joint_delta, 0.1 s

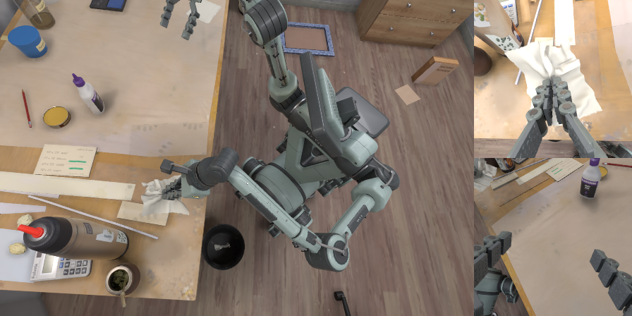R joints 158 8 79 91 65 109 -92, 300 -565 1112, 71 21 -67, 1 -96 -28, 116. L joints 106 2 -69 74 -103 86 37, 618 -172 1016, 48 -35 -80, -59 -81 0, 2. Torso joints 204. Camera 631 47 1682, -32 -24 -92, -75 66 8

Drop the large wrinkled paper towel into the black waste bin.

L503501502499503503499498
